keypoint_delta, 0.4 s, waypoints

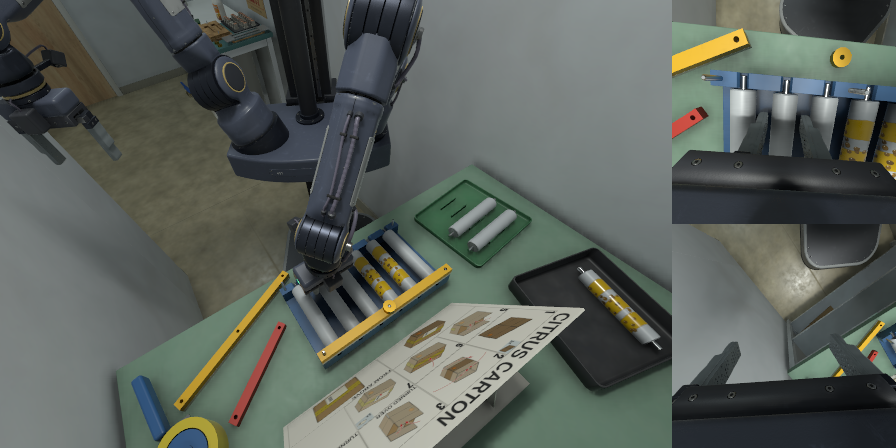R -523 325 473, 0 100 0, 100 0 -1, 110. L -82 598 317, -11 98 16, 84 0 55, 39. Base. Camera 1454, -7 78 63, 100 9 0

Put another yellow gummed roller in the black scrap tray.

R500500500500500500500500500 L504453505503502496503502496 B500500500
